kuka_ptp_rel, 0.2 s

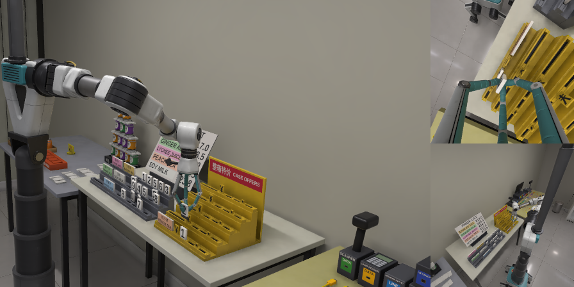R joints 80 103 -109 122 76 -65 37, 289 -562 141, -1 0 -100, 97 -26 -1, 4, tips 0 -11 199, 5 5 198, -5 5 198. Torso joints 528. Base. Camera -898 -1525 774, 79 56 -24, 59 -80 6

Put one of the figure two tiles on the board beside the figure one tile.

PTP_REL {A1 -2.01, A2 -1.24, A3 -1.82, A4 -5.23, A5 0.85, A6 4.55, A7 -3.72}
GRIP(0.0)
